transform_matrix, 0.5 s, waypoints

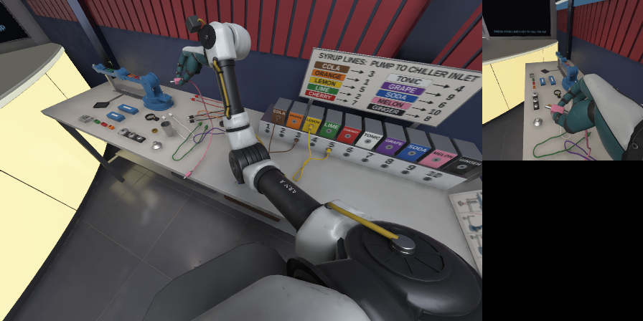R 666 -89 363, 14 63 -77, 97 8 25, 3, tips 16 33 124, 16 57 125, 7 45 63, -10 43 56, -22 42 51. Base. Head -25 48. Camera 80 -36 600, 58 -28 -76, -42 -91 1
matrix: -0.220 0.965 0.142 0.666 0.775 0.084 0.627 -0.089 0.593 0.248 -0.766 0.363; gripper: 0.003; thumb: 0.016 0.033 0.124; index: 0.016 0.057 0.125; middle: 0.007 0.045 0.063; ring: -0.010 0.043 0.056; little: -0.022 0.042 0.051
base: 0.000 0.000 0.000
head: -0.436 0.838

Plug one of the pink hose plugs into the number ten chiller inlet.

matrix: -0.204 0.896 0.394 0.667 0.735 -0.125 0.666 -0.119 0.646 0.425 -0.634 0.488; gripper: 0.000; thumb: 0.017 0.048 0.119; index: 0.019 0.043 0.119
